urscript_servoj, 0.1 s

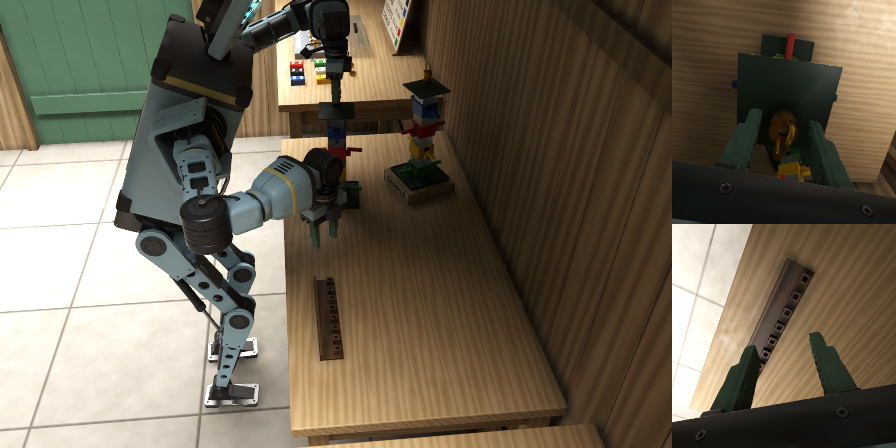R joints 129 87 -104 130 -88 91 -87, 346 -398 972, -1 0 -100, 77 64 0, 48. L joints 130 26 -81 106 -71 100 -106, 415 73 1120, 0 -1 -100, 17 98 -1, 42. Torso joints 435. Base. Camera 287 -1628 1968, 6 79 -61, 100 -8 -1
servoj([2.2512, 1.5242, -1.8134, 2.2639, -1.5382, 1.5884, -1.5248]) # right
rq_move(144) # right
servoj([2.2636, 0.4489, -1.4150, 1.8577, -1.2397, 1.7511, -1.8559]) # left
rq_move(158) # left
set_torso([0.435])
set_base([0.000, 0.000, 0.0000])

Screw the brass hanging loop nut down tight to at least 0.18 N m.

servoj([2.2902, 0.4399, -1.3944, 1.8292, -1.2116, 1.7799, -1.8632]) # left
set_base([0.000, 0.000, 0.0001])
